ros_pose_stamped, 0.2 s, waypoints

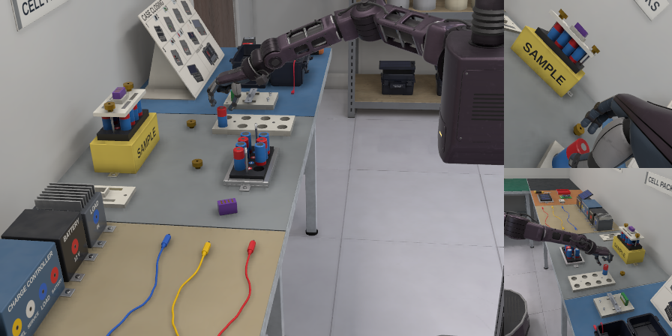R 660 -396 864, 29 -4 -96, 96 1 29, 34, tips 13 16 105, 20 63 105, 6 63 105, -8 33 55, -18 33 50. Base. Camera 241 1275 1562, 18 -87 -46, -98 -18 -5
pose: {position: {x: 0.6605, y: -0.3960, z: 0.8639}, orientation: {x: 0.696, y: 0.702, z: 0.089, w: 0.120}}
gripper: {position: 0.0345}
thumb: {thumb_x: 0.0128, thumb_y: 0.0157, thumb_z: 0.1046}
index: {index_x: 0.0202, index_y: 0.0630, index_z: 0.1051}
middle: {middle_x: 0.0055, middle_y: 0.0626, middle_z: 0.1048}
ring: {ring_x: -0.0082, ring_y: 0.0334, ring_z: 0.0552}
little: {little_x: -0.0176, little_y: 0.0329, little_z: 0.0499}
base: {forward: 0.0000, left: 0.0000, turn_left: 0.000}

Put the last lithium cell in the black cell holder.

pose: {position: {x: 0.6684, y: -0.4075, z: 0.8416}, orientation: {x: 0.698, y: 0.699, z: 0.098, w: 0.120}}
gripper: {position: 0.0344}
thumb: {thumb_x: 0.0129, thumb_y: 0.0153, thumb_z: 0.1046}
middle: {middle_x: 0.0055, middle_y: 0.0627, middle_z: 0.1048}
ring: {ring_x: -0.0082, ring_y: 0.0335, ring_z: 0.0555}
little: {little_x: -0.0174, little_y: 0.0328, little_z: 0.0500}
